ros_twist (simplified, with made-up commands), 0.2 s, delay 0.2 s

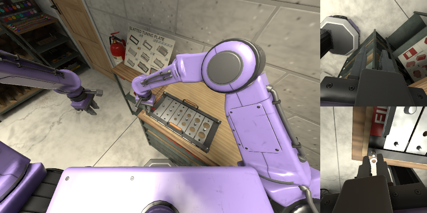R 450 75 77, 0 0 -100, -25 -97 0, 15. L 408 354 131, -1 0 -100, 100 -4 -1, 28. Base. Head 0 58. Camera 119 0 630, 53 0 -85, 0 -100 0

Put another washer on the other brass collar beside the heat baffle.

right_twist: {linear: {x: 0.000, y: -0.003, z: -0.029}, angular: {x: 0.00, y: 0.00, z: 0.00}}
right_gripper: {position: 0.010}
left_twist: {linear: {x: 0.000, y: 0.000, z: 0.000}, angular: {x: 0.00, y: 0.00, z: 0.00}}
left_gripper: {position: 0.028}
cmd_vel: {linear: {x: 0.000, y: 0.000}, angular: {z: 0.00}}
head: {pan: 0.00, tilt: 0.00}
